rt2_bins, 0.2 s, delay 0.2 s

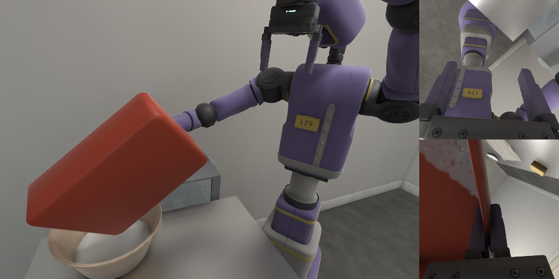R 462 -244 210, 43 82 -38, -70 3 -72, 3. L 324 -53 471, 0 0 -100, 0 -100 0, 68. Camera 724 60 486, -76 -52 -39, -57 82 4

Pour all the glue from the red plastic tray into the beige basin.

0 127 124 131 149 119 121 255 128 128 128 128 128 128 0
